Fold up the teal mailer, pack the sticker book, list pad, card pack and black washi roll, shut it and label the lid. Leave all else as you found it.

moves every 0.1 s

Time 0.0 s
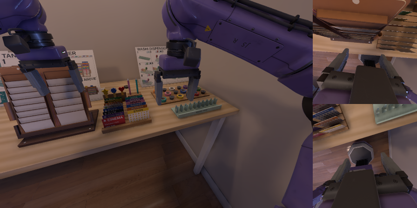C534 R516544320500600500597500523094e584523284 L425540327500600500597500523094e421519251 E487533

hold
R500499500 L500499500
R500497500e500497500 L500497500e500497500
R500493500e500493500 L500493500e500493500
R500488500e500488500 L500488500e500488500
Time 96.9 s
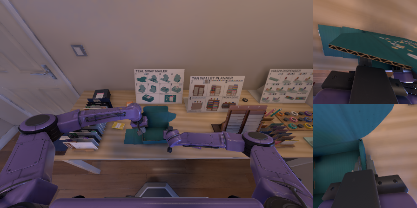C548 R524675341499578562600498505014e602605288 L481661334517599501598483505000e401584295 E500548

hold
hold
hold
hold
hold
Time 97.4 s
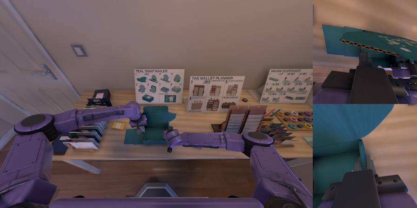C548 R524676341499578562600498505014e602605288 L480658334517599501598483505000e399583295 E500548

hold
hold
L500500500
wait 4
L490500500500500501500
L477499499500500502540
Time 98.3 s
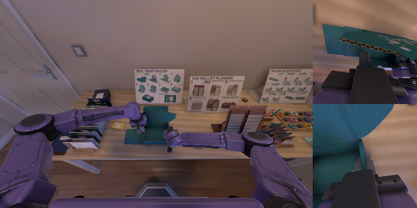C548 R524676341499578562600498505014e602605288 L480658334517599501598483505000e399583294 E500548

L461500497500501504540
L448502497500501506540e472495478
L440510497499501507525e471499475
L438518497499500507500e473504474
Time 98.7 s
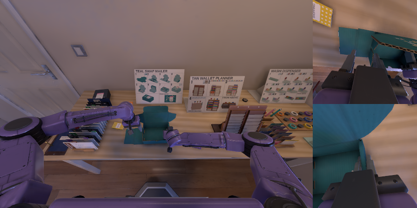C548 R524675341499578562600498505014e602605288 L467659333512599501599488504056e392582289 E500548

Re500505497 L447527498
L460532498
L476534499500500502500
L488532499
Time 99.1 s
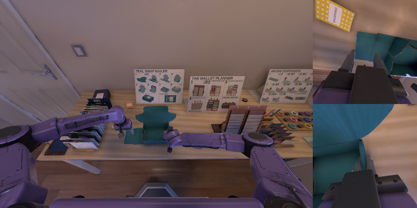C548 R524676341499578562600498505014e602606288 L453667332508600500600492505056e386584283 E500548

L496528500
L500523500
L501518500
L501515500
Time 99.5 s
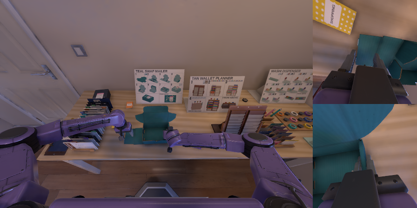C548 R524676341499578562600498505014e602606288 L452675332507600500600493505056e388587284 E500548

L501512500
L502510501
L505507501
L509504501
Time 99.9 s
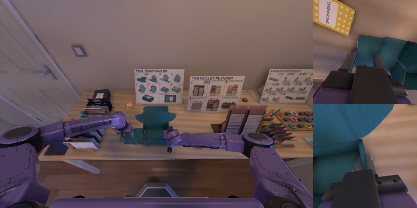C548 R524676341499578562600498505014e602606288 L452678332507600500600493505056e389588285 E500548

L509502501
L509502501
R501503501502500499500 L507499501
L507497501e500504499
